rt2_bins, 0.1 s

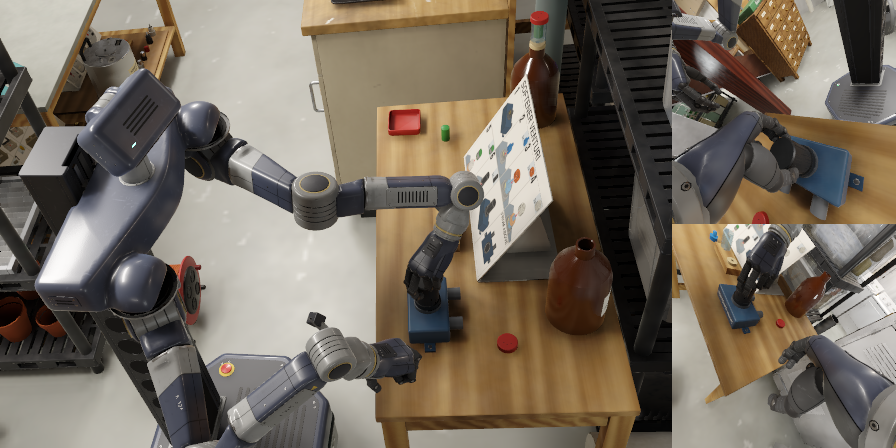R 506 -223 180, 0 0 -100, 76 65 0, 49, tips 15 15 124, 24 79 126, 6 79 125, -10 40 66, -22 39 60. L 555 46 119, 0 0 -100, 63 77 0, 41, tips 15 -19 124, 25 -74 126, 5 -75 125, -10 -40 61, -21 -40 56. Base. Camera 666 -978 1462, -18 65 -74, 98 13 -13

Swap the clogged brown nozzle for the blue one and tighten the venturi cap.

0 128 128 128 128 128 128 125 128 128 128 128 128 128 128 128 128 128 128 128 128 128 128 128 128 128 128 128 140 186 128 128 128 128 128 128 128 128 128 128 128 128 128 128 128 128 128 128
